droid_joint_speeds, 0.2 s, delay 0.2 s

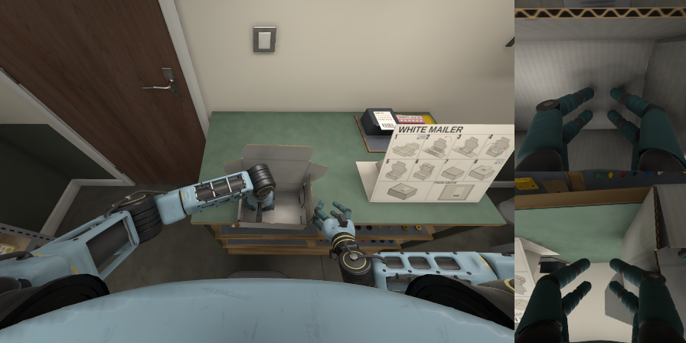R joints 29 68 -102 133 -40 -76 22, 341 -230 952, 84 -5 -54, 6 100 0, 26, tips 19 -21 131, 19 21 131, -19 21 131, -19 -21 131. L joints 40 12 -77 84 37 -84 -24, 392 -9 868, 8 1 -100, 6 100 1, 21, tips 18 21 130, 19 -16 129, -19 -19 130, -19 19 130. Torso joints 854. Base. Head 0 58. Camera 119 -1 1540, 53 0 -85, 0 -100 0

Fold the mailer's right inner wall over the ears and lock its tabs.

[0.01, -0.01, 0.02, 0.00, 0.04, -0.01, -0.03, 0.77, 0.000, 0.000, 0.000, 0.000, 0.000, 0.000, 0.000, 0.000, 0.000, 0.000, 0.000, 0.000, 0.00, 0.00, 0.00, 0.00, 0.00, 0.00, 0.00, 0.77, 0.000, 0.000, 0.000, 0.000, -0.005, 0.000, 0.000, 0.000, 0.000, 0.000, 0.005, -0.001, 0.000, 0.000, 0.000, 0.00, 0.00, 0.00]
